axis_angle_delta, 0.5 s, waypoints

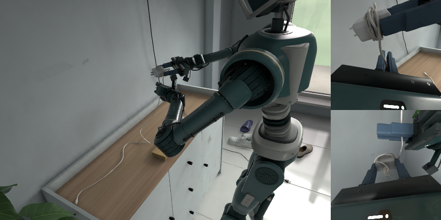R 525 -22 392, 52 86 0, -82 49 -28, 50. L 548 -8 316, 84 -54 1, -47 -74 -48, 7. Base. Camera -104 895 809, 49 -71 -50, -84 -53 -8

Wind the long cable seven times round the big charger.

right position: 0.0 0.0 0.0; rotation: 0.58 0.82 0.00 3.3; gripper: 4.0
left position: 0.0 -0.1 0.0; gripper: 0.8
